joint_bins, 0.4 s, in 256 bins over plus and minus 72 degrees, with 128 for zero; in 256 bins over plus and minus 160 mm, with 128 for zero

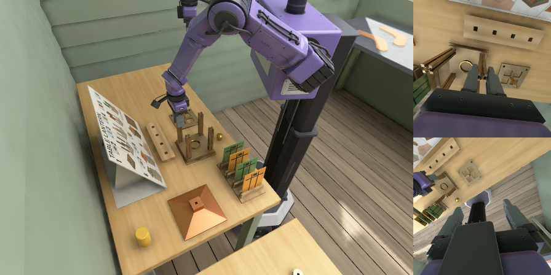R joints 148 44 53 120 99 95 -149, 396 -154 390, 0 0 -100, 0 -100 0, 94. L joints 128 -2 25 103 -26 -38 -101, 462 84 140, 0 0 -100, 35 -94 0, 22. Torso joints 824. Base. Camera 428 821 806, -8 -69 -72, -100 9 2

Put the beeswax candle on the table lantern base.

128 128 128 128 128 128 128 255 130 129 129 129 129 126 128 99 128 128 128 128
